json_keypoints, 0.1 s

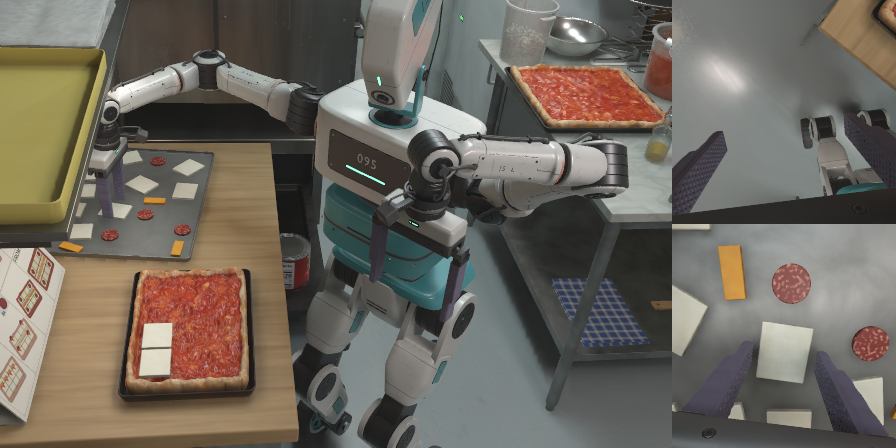R 357 -581 30, 0 0 -100, 86 50 0, 67. L 406 287 303, 0 0 -100, 0 -100 0, 128. Base. Camera 1241 739 1114, -65 -48 -59, -63 77 7
{"right": {"points": [357.7, -580.5, 150.4, 319.3, -602.6, 30.6, 394.9, -558.5, 30.3]}, "left": {"points": [406.3, 286.7, 423.4, 406.5, 212.8, 303.3, 406.4, 360.8, 303.4]}, "base": [0.0, 0.0, 0.000]}

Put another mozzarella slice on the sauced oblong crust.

{"right": {"points": [357.6, -579.6, 139.4, 321.2, -600.6, 19.5, 393.4, -558.5, 19.4]}}
